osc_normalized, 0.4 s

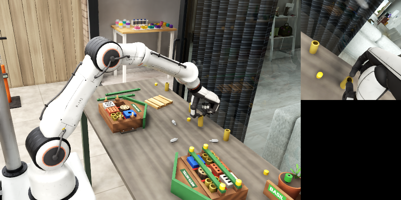R 791 119 67, 0 0 -100, 100 -2 0, 7, tips 25 45 155, 26 84 156, 9 63 90, -14 58 81, -31 59 73. Base. Camera 15 -785 720, 42 79 -44, 89 -45 4

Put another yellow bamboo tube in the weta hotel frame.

[-0.378, 0.418, 0.106, 0.004, 0.023, 0.341, 1.00, 0.000, 0.000, 0.000, 0.000, 0.000, 0.000, 0.000, 0.012, -0.009, 0.002, 0.010, -0.008, -0.004, 0.006, -0.003, 0.000, 0.000, 0.000]
